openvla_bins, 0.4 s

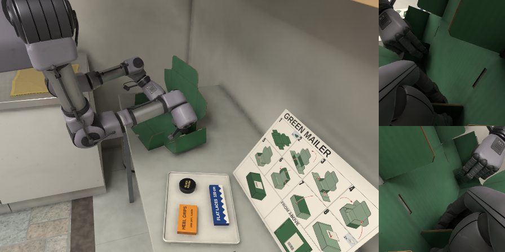R -13 30 1142, 37 55 75, -54 -52 66, 19, tips 15 28 124, 22 61 125, 5 63 124, -12 43 56, -28 40 54. L -131 -84 1286, 38 55 75, -54 -53 66, 0, tips 15 -38 124, 21 -50 124, 5 -49 123, -12 -43 55, -28 -40 51. Base. Camera 722, 7 -81 -59

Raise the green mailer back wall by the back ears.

128 128 128 128 128 128 90 128 126 128 128 132 128 128 130 128 128 127 137 128 127 132 128 128 128 128 128 128 0 128 128 128 128 128 128 128 128 128 128 128 128 128 128 128 128 128 128
